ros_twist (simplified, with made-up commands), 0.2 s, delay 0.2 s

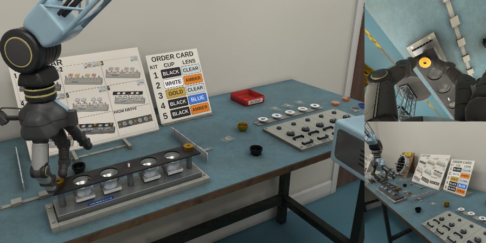R 436 720 909, 0 1 -100, 92 -39 0, 35, tips 0 -30 176, 30 124 158, 0 28 178, -30 125 157. Base. Camera -289 663 1308, 88 -28 -39, -32 -95 -4

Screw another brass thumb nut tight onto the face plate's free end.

twist: {linear: {x: 0.000, y: 0.004, z: -0.001}, angular: {x: -0.02, y: -0.01, z: 0.31}}
gripper: {position: 0.035}
thumb: {thumb_x: 0.000, thumb_y: 0.000, thumb_z: 0.000}
index: {index_x: 0.000, index_y: 0.000, index_z: 0.000}
middle: {middle_x: 0.000, middle_y: 0.000, middle_z: 0.000}
ring: {ring_x: 0.000, ring_y: 0.000, ring_z: 0.000}
cmd_vel: {linear: {x: 0.000, y: 0.000}, angular: {z: 0.00}}
